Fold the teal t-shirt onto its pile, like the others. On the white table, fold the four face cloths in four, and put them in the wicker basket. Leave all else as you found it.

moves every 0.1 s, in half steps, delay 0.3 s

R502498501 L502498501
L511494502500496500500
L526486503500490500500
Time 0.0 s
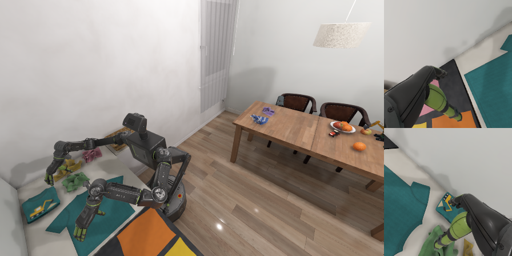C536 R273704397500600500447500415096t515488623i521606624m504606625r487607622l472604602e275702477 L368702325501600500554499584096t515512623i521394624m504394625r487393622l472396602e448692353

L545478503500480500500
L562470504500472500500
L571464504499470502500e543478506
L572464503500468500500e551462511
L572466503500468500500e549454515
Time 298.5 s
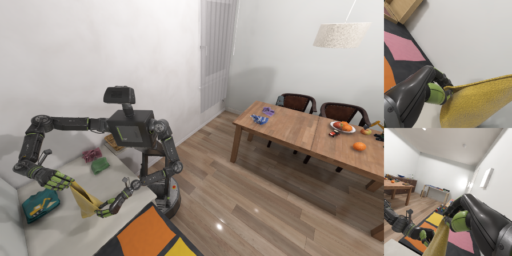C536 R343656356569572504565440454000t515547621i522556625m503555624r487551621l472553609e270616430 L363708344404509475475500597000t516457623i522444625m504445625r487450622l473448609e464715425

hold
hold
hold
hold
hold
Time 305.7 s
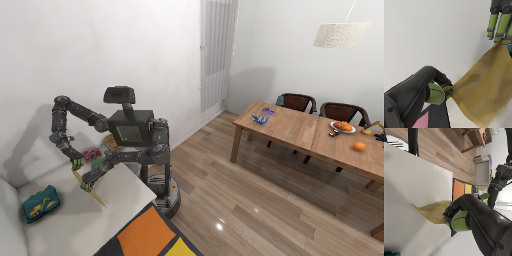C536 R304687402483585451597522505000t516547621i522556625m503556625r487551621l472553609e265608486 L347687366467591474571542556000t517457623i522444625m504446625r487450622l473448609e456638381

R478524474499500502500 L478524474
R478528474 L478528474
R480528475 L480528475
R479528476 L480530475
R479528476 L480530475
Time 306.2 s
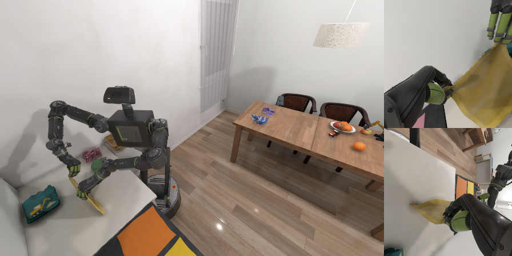C536 R298695395483585451597523505000t516547621i522556625m503556625r487551621l472553609e260614478 L341695359467591474571542556000t517457623i522444625m504446625r487450622l473448609e451644380

R479530476 L479530476
R481530477 L482528476e472516500
R482530476 L482530476
R482528476 L482528476
R483528478 L483530478
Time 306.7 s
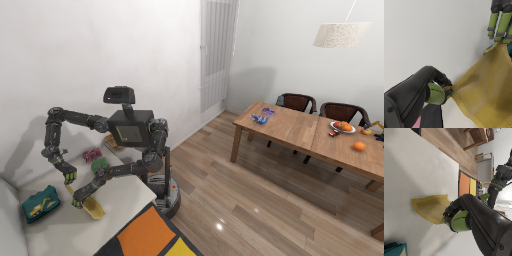C536 R292704388483585451597523505000t516547621i522556625m503556625r487551621l472553609e256624472 L335704352467591474571542556000t517457623i522444625m504446625r487450622l473448609e444651379

R483528478e492556491 L483528478
R483528478e497528477 L483528478
R480530479e501496466 L483530478
R483530478e504480456 L484530477
R484530477e507480453 L482532476
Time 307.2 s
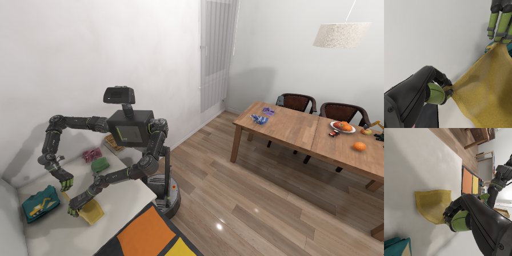C536 R287713381483585451597523505000t516547621i522556625m503556625r487551621l472553609e253638469 L329713345467591474571542556000t517457623i522444625m504446625r487450622l473448609e437656380

R486526480e506488462 L484526479
R489520487 L489518487
R495510493 L494508494
L500502500
hold
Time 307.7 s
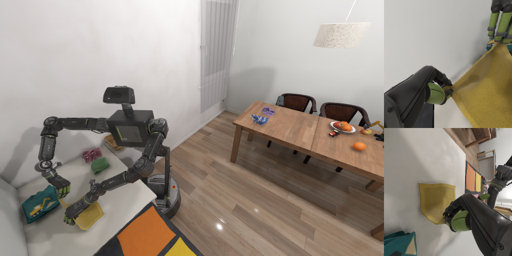C536 R281721375482585451597523505000t516547621i522556625m503556625r487551621l472553609e254635458 L324721339467591474571542556000t517457623i522444625m504446625r487450622l473448609e429662382

R502496504
hold
R505500507 L506500506
R509502512 L511504513499500502500
R516506521 L517508522498500503500
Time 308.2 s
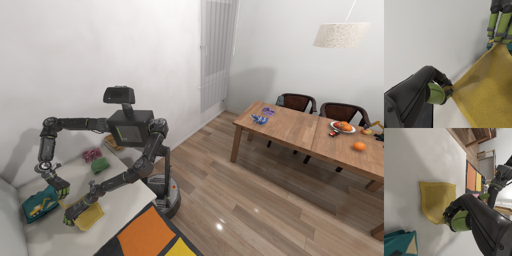C536 R281722374482585451597523505000t516547621i522556625m503556625r487551621l472553609e255635456 L323722338467590474571543556000t517457623i522444625m504446625r487450622l473448609e428663382

R522510526 L523510527498500503500
R524514530 L526512531496500502500
R523514532 L525512533495500504500
R521516531 L523516532497500505500
R519520527 L524520530497500505500
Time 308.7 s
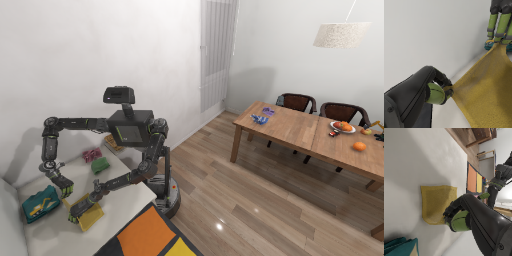C536 R284724378482585450597523505000t516547621i522556625m503556625r487551621l472553609e254635458 L327724343465590472570545555000t517457623i522444625m504446625r487450622l473448609e433668383

R518522524 L522522529497502505500
R517524526 L521524528495500504500
R519524527 L521524528495500504500
R519524527 L521524528497500505500
R518524524 L522526526497500505500
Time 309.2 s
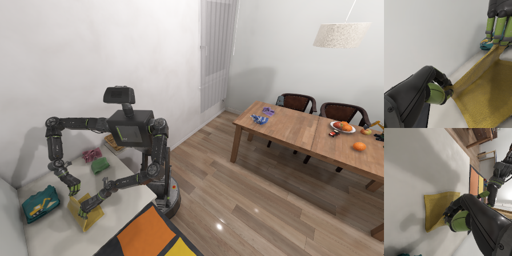C536 R289730385482585451597523505000t516547621i522556625m503556625r487551621l472553609e254637461 L332730350461587470568549554000t517457623i522444625m504446625r487450622l473448609e442678386

R517526522 L519528527497500505500
R516528521 L518528524497500505500
R516528521 L516530523495500504500e515532525
R512528519 L516530521495500504500
R512530516 L514532520
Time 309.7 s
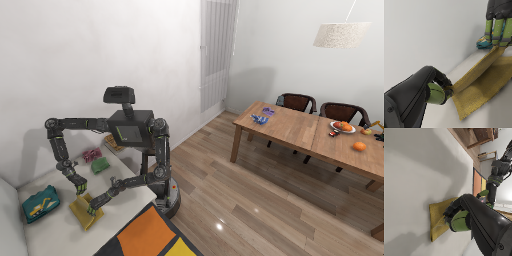C536 R293738391482585451597523505000t516547621i522556625m503556625r487551621l472553609e254637459 L337737357458584467566554552000t516457623i522444625m504446625r487450622l473448609e448689392

R507526511 L510530515498500503500
R506520506 L505524507
R503512502 L503514502
hold
hold
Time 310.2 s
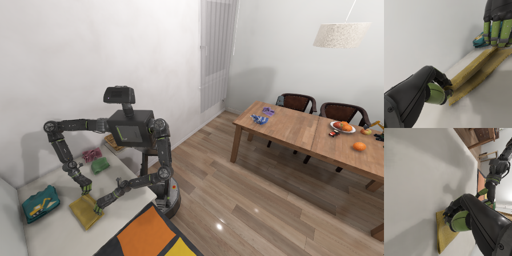C536 R296746395482585451597523505000t516547621i522556625m503556625r487551621l472553609e254639454 L340746361455582464564557551000t516457623i522444625m504446625r487450622l473448609e452698399

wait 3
L503498499
hold
hold
R501496503 L498494499
R499494502t501508496i499491497m501497498r500502500l500502500 L497492498t500488495i498510497m500502499r500498500l499498500
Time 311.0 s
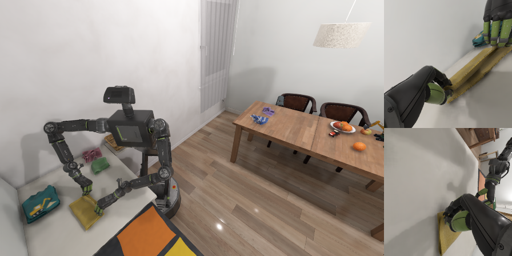C536 R296747395482585451597523505000t516547621i522556625m503556625r487551621l472553609e254641453 L340747361455582464564558551000t516457623i522444625m504446625r487450622l473448609e451700401

R499494502t500496501i499500499m501503500r500508501l500506500 L497492498t499500499i499501499m500496500r500492500l500495500
R499494502t500487502i499504500m501505500r500509500l500507500 L498492496t499508501i499496500m500494501r500489500l499488500
R499492502t500476503i499514500m500514501r500512500l500516500 L498492496t499519502i499486500m500485501r501486500l500485500
R499492502t500476502i500514500m500513500r500509499 L497492498t500521502i499484500m500486501l500489500
Rt500486501i500510500m500509500r500510500l500510500 L498494499t500513501i500490500m500491500r500490500l500491500
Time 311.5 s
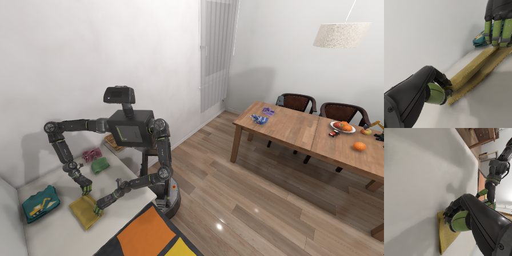C536 R295747395482585451597523505000t515547621i521556625m504556625r487554621l472555609e254641454 L340746361455582464564558551000t516457623i521444626m504445625r487448622l472447609e451699400

Rt500496500i500503500m500502500l500505500 Lt500504500l500494500
Rt500501500i500499500 Li500501500
Rt500502500 Li500501500
hold
R501496503t500499500i500501500m500502500r500502500l500502500 Lm500499500r500499500
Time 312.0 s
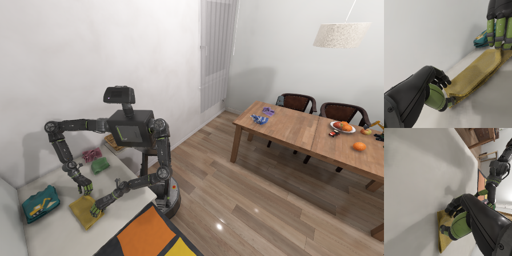C536 R295746395482585451597523505034t515522624i521571625m504571625r487569621l472571610e254641455 L339745360455582464564558551032t515477625i521429625m504430625r488431622l472430610e450699399

R501490510 L509496508
R501484519t500495500i500505500m500505500r500505500l500504500 L518496513t500502500i500498500m500498500r500498500l500498500
R499478530t500496500 L528496516
R500472537t500495500i500505500m500504500r500504500l500504500 L532494521t500503500i500497500m500498500r500498500l500497500e531494499
R503470532504504498500t500497500 L536490521e533490498
R502472520508510498500t500497500i500503500m500503500r500503500l500504500 L536484518t500502500i500498500m500498500r500498500l501498500e534490501
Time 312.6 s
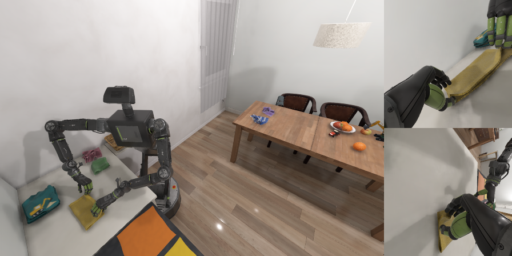C536 R294745397482585451597523505035t515522624i521572625m504572625r487573621l472575610e254640458 L340745361455582464564558551032t515477625i521430625m504429625r487429622l472427609e452699400

R502472513511512497500t500498500 L532478516
R503474511512514495500t500497500i500503500m500503500r500503500l500503500 L530474513t500502500i500499500m500498500r500498500l500498500
R503472511512514495500 L530468513i500499500
R502474513512514495500t500497500i500502500m500502500r500502500l500502499 L529468514i500499500
R501478510509512496500 L523474511
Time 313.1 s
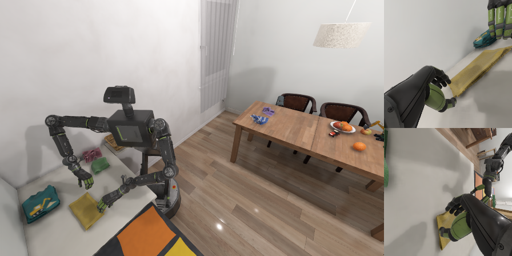C536 R295738403482588456598521500046t515516624i521577625m504578625r487578621l472580610e254632462 L349742365455582464564558551038t515480625i521426625m504426625r487426622l473424609e461697400

R502482508506508497500t500499500r500501500 L518482508
R501488505504504498500 L510490506
hold
L502496501
hold
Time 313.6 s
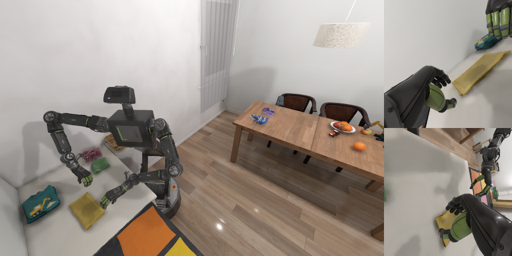C536 R295732406481592466598517491052t515513624i521580625m504580625r487580621l472583609e256625463 L355735368455582464564558550041t515481625i521425625m504425625r487425622l472423609e468693400

hold
R503498502e498510508
Re494518518
Re493524524
Re493528528
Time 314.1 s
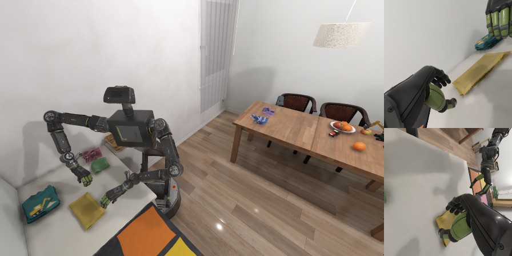C536 R295732406481593467598516491052t515513624i521580625m504580625r487580621l472583609e256625463 L356735368455582464564558551041t515481625i521425625m504425625r487425622l472423609e469692400

Re494528527
R502498501e495526525
Re496526523
Re496524523
Re497518517
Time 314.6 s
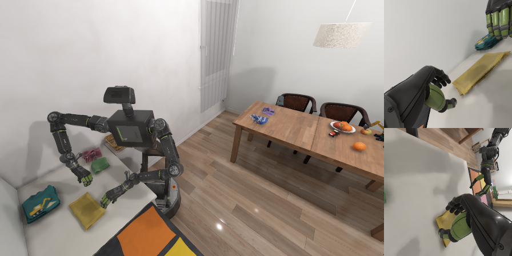C536 R295732406482593467598516491052t515513624i521580625m504580625r487580621l472583609e254631469 L356735368455582464564558551041t515481625i521425625m504425625r487425622l472423609e469693400

Re498518515
Re499518513
Re499516513
Re499516513
hold
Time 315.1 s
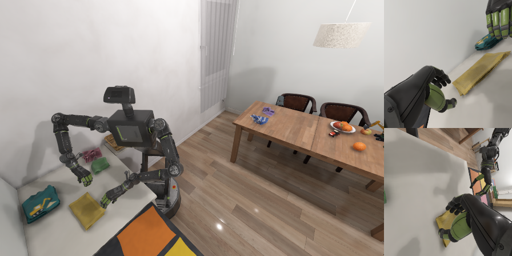C536 R295732406482593467598516491052t515513624i521580625m504580625r487580621l472583609e254637474 L356735368455582464564558551041t515481625i521425625m504425625r487425622l472423609e469692400

Re499512509
R501498503
Re499514509
hold
hold
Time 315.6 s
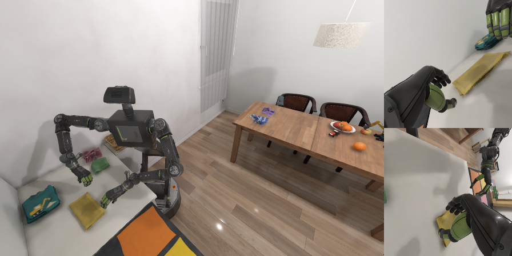C536 R295732406482593467598516491052t515513624i521580625m504580625r487580621l472583609e253641477 L356735368455582464564558551041t515481625i521425625m504425625r487425622l472423609e469692400

hold
hold
R514498476506512494500t500497500i500503500m500503500r500503500l501502501 L517492498501498498500
R525498450511524488500t500494500i500506500m500506500r500506500l500505500 L535486492503496499500t500501500i500499500m500499500r500499500l500499500
R528498435513530485500l501504500 L555480485504492498500e541470501
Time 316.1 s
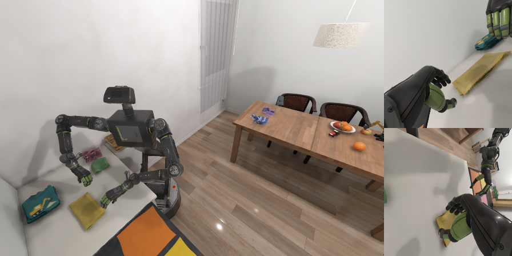C536 R295732406481592467598517491052t515513624i521580625m504580625r487580621l472583609e254642479 L356735368455582464564558551041t515481625i521425625m504425625r487425622l472423609e469692400

R527498437513530485500t500495500i500505500m500505500r500505500l500504500 L567474484504490498500t500502500i500498500m500498500r500498500l500498500e550462501
R526498439512530486500t500496500i500504500m500504500r500504500l500504500 L575470483505488496500i500499500
R528498440512528486500t500495500i500505500m500505500r500505500l500503499 L576470481505488496500t500502500i500499500
R527498442515528486500t500495500i500504500m500504500r500504500l500503499e508530442 L573468482505488496500i500499500
R526500439512528486500t500496500i500504500m500504500r500504500l500505498e510526443 L575470483505488496500m500499500r500499500l500499500
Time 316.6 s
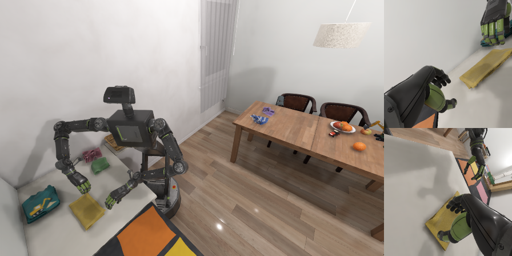C536 R301733393487597481595507471065t515507624i521586625m504587625r487587621l472589609e253651469 L368731365459584464562555556043t515482625i521424625m504423625r487423622l472421610e477687400

R526508439511526488500e513532445 L574472480504488498500i500499500
R529522445510522490500 L576472481504490498500t500501500i500498500m500499500r500498500l500498500
R531532446508518491500 L574470480503490495500
R529538450506514494500 L576470481503488495500t500502500m500499500e543452525
R517536471502508497500 L575472483505488496500e541452529
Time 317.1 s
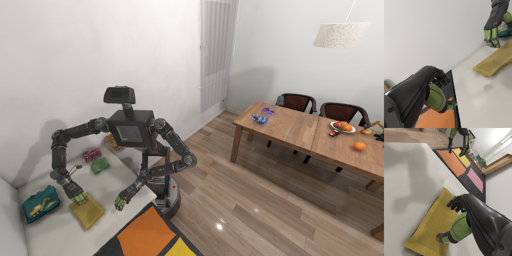C536 R308735377496600496586501448076t515502624i521592625m504592625r487593622l473592608e255661454 L388723360466586463557550565046t515484625i521423625m504422626r487422622l472420610e492676405

R507528492 L573472482505488496500i500499500m500498500r500499500l500499500e540452530
R501526503 L572470484505488496500
R501526503 L572470484505488496500t501501500i500499500r500499500
R499520502 L559476486504492498500r500499500
R501514503 L541484489501494498500
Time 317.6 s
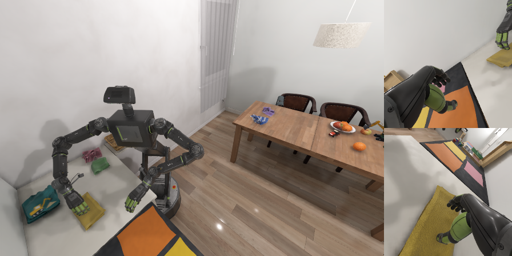C536 R313744368500600500581500441076t515501624i521592625m504593625r487593621l473592608e260668444 L408716354473589463552545573050t514486625i521421625m504421626r487420622l472418610e503664412

R500512500 L522492494501496498500
R500512500 L507496500
hold
hold
hold
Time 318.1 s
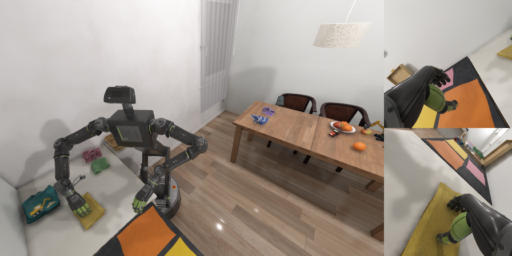C536 R313749368500600500581500441076t515501624i521592625m504593625r487593621l473592608e261671443 L420712351477591464548542577051t515486625i521420625m504420626r487419622l472418610e509657419

Rm500501500
Rt500499500
hold
Rt501499500
L499500502
hold
Ri500501501
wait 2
R501502503
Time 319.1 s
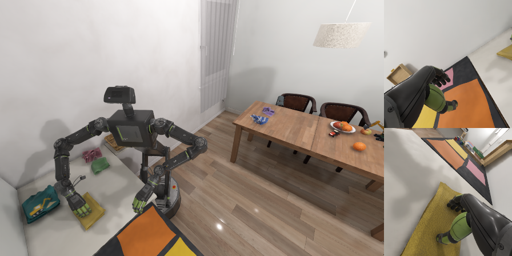C536 R313750368500600499581500441077t515501624i521592625m504593625r487593621l473593608e261671443 L420712351478591464548542577051t515486625i521420625m504420626r487419622l472418610e509657419

R501506503t500503500i500499499m500497500r500497500l500499500
hold
Ri500498499
R499504502502500501500t500506500i500498500r500496500l499499500
Rt500515500i500494501m500495500r500495500l499499500
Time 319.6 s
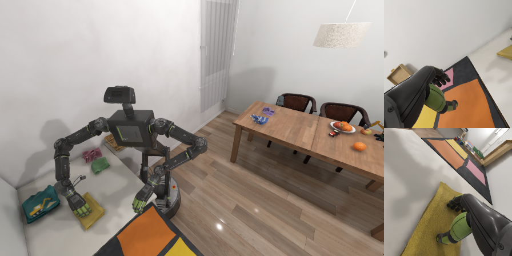C536 R313750368500600499581499441077t515501624i521592626m504592625r487593621l473592608e261672443 L420712351478591464548542577051t515486625i521420625m504420626r487419622l472418610e509657419

Rt501523499i500489501m500493500
Rt501521499i500488501m500492500r500496500l499500499
Rt501516498i500488499m500491500r500495500l499498499
Rt500507499m500493500r500494500l499497499
Rt500499500i500496499m500496500r500496500l499500499
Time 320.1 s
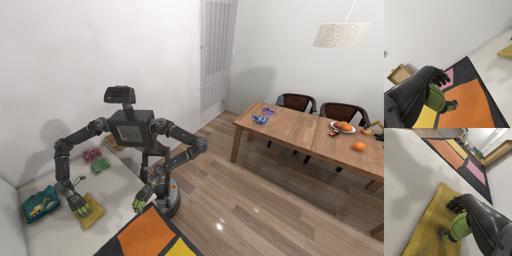C536 R313750368500600499581499441060t515513624i521588626m504588625r487586621l474584610e262672443 L420712351478591464548542577051t515486625i521420625m504420626r487419622l472418610e509657419

Rt499489501i500502500m500501500r500501500l500503499
Rt499485501i500505500m500503500r500503500l500504499
Rt499485501r500503500
Rt500488501i500505501m500503501l500502500
Rt500491500
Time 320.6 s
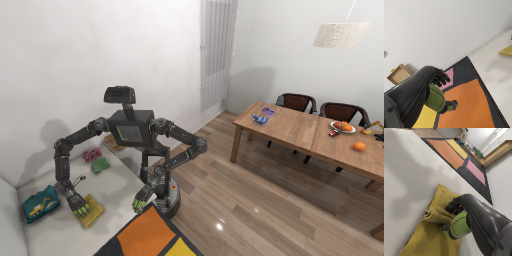C536 R313750368500600499581499441040t516524623i521579625m504580625r487580621l472583610e262672443 L420712351478591464548542577051t515486625i521420625m504420626r487419622l472418610e509657419

Rt500493500i500503500m500502501
Rt500499500i500501500r500496500l500495500
Rt501511500i500496500m500498500r500495500l500494500
Rt501520499i500492500m500496500r500495500
Rt502525497i500488499m500494499l500498500
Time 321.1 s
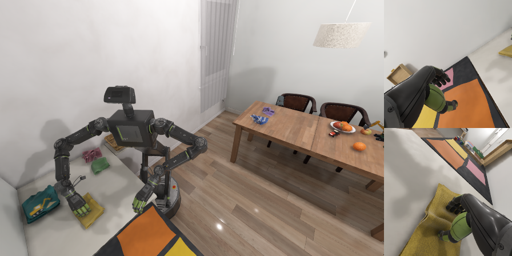C536 R313750368500600500581500441060t515508624i521583626m504583625r487583621l473586609e262672443 L420712351478591464548542577051t515486625i521420625m504420626r487419622l472418610e509657419

Rt501521496i500488498m500493499r500496500l500497500
Rt501515496i500488498m500491499r500493500l500493500
Rt500509498i500491499m500492500r500492500l500492500
Rt500503500m500494500r500493500l500493500
Rt500503500i500495500m500495500r500495500l500494500
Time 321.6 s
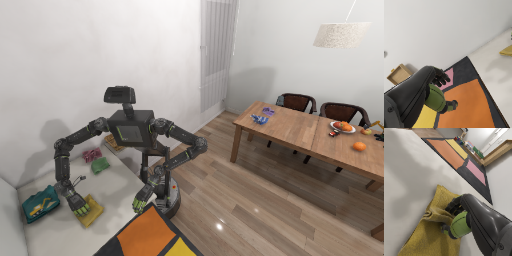C536 R313750368500600500581499441030t516530622i521573625m504577624r487577621l473579609e262672443 L420712351478591464548542577051t515486625i521420625m504420626r487419622l472418610e509657419

Rt500505499i500494499m500495500r500495500l500495500
Rt500506499i500494499m500495500r500496500l500496500
Rt500509497i500492498m500495499r500496500l500497500
Rt501510497i500492498m500495499r500497500l500497500
Ri500492498m500495499r500497500
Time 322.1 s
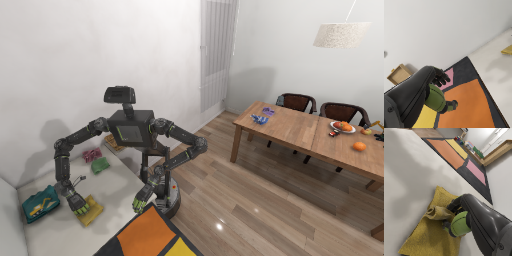C536 R313750368500600500581499441016t516537621i521566624m504569624r487567622l472569609e262672442 L420712351478591464548542577051t515486625i521420625m504420626r487419622l472418610e509657419

Ri499492498l500498500
Rt500510496i499491498m500495499r500498500l500498500
Rr500498500
Ri500491498r500498500
Rt501511496r500498500l500499500
hold
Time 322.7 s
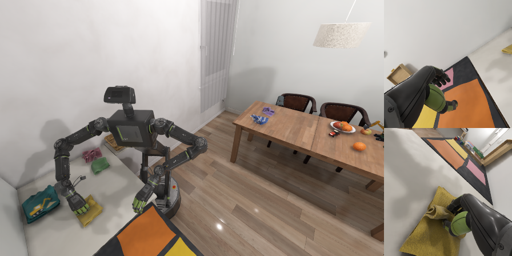C536 R313750368500600500581500441010t516538621i520563624m504564624r487562622l472563609e262672443 L420712351478591464548542577051t515486625i521420625m504420626r487419622l472418610e509657419

Ri500491497m500496499r500498500l500499500
Rt501512496i500490497
hold
Rm501496499l500499500
Rm501495499r500498499
hold
Rt500512496
hold
Rt500513495i499490497l500499500
R500502504
R500492504i499489497
R498480503
R499464502
R502450501m500495498r500498500
R502444501t501514495
